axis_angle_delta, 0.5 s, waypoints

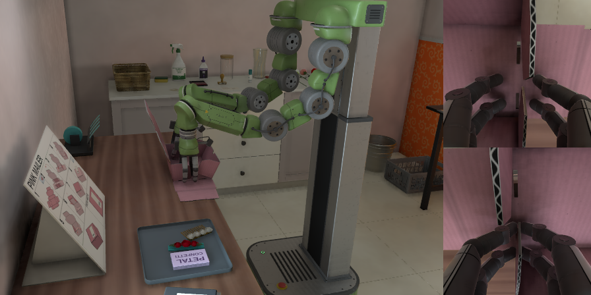R 562 -79 827, 22 -1 -98, 2 100 0, 0, tips 19 -5 147, 18 10 147, -18 6 145, -18 -7 145. L 549 124 823, 0 0 -100, 2 100 0, 38, tips 19 28 148, 18 -26 149, -18 -23 146, -18 26 147. Base. Camera 783 1513 1475, -23 -90 -36, -97 24 2

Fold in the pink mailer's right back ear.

right position: -0.1 -0.1 -1.2; rotation: -0.05 1.00 -0.01 1.7; thumb: 0.0 0.9 -0.4; index: 0.0 -1.2 -0.5; middle: 0.0 -1.2 -0.4; ring: 0.0 1.0 -0.3
left position: -2.1 0.3 1.6; rotation: 0.38 -0.92 -0.14 0.1; gripper: 3.0; thumb: -0.1 -0.4 -0.1; index: 0.0 0.3 -0.2; middle: 0.0 0.0 0.0; ring: 0.0 -0.2 -0.1
base: 0.0 0.0 0.0
